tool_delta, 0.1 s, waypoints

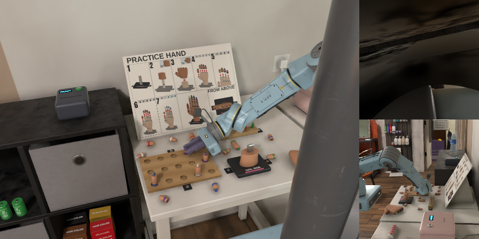R 10 582 794, -87 41 -27, 29 -1 -96, 14. Base. Camera 608, -2 51 86, 100 3 0

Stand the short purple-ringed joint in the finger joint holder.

R500500500500500500511 B500501500
